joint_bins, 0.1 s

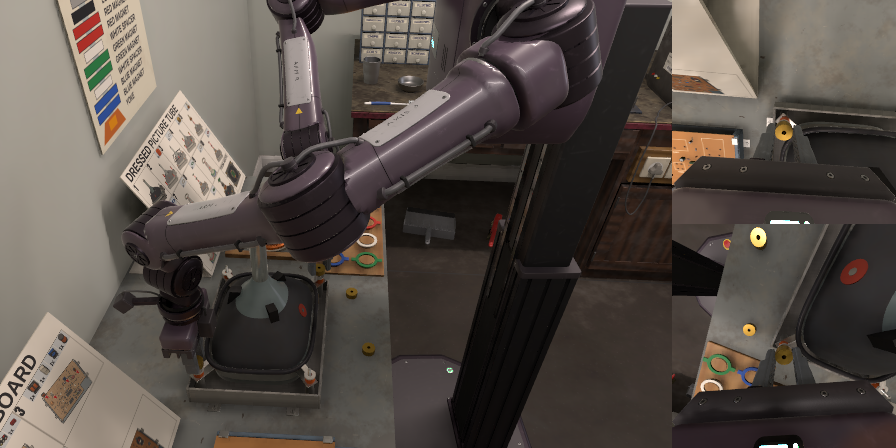R joints 76 8 -128 96 -51 -17 -119, 320 -25 99, 0 0 -100, 90 43 0, 24. L joints 66 27 -100 58 -61 -8 117, 533 209 99, 0 0 -100, -7 -100 0, 24. Torso joints 881. Base. Camera 322 775 834, -3 -79 -61, -100 3 2

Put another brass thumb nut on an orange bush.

125 128 129 126 128 127 126 32 127 127 128 125 129 128 127 32 128 128 128 128
